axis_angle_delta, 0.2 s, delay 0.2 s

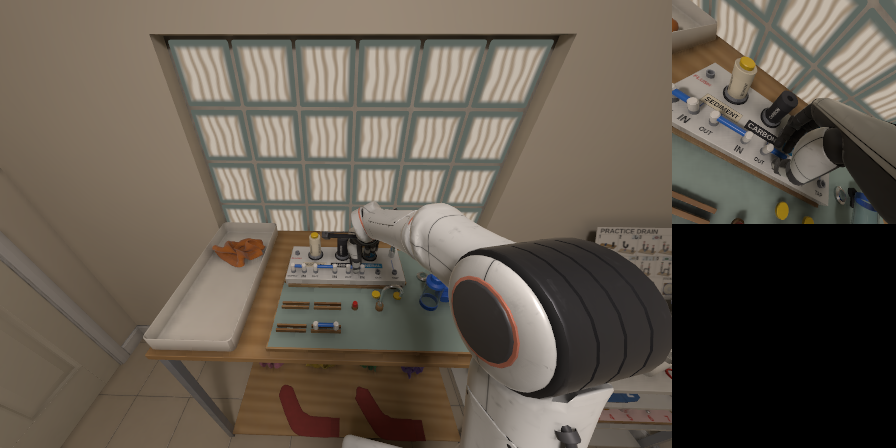R 624 219 96, -7 -1 -100, 99 14 -7, 20, tips 21 47 177, 33 88 178, 9 87 177, -14 58 86, -31 57 77. Base. Camera 28 174 697, 80 16 -58, 19 -98 0

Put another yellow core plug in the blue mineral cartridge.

position: -0.4 -0.6 2.6; rotation: 0.01 -0.10 1.00 4.0; gripper: 2.0; thumb: 0.0 -0.2 0.0; index: 0.0 0.0 -0.1; middle: 0.0 0.0 0.0; ring: 0.0 -0.1 0.7; little: 0.0 -0.1 0.7
base: 0.0 0.0 0.0
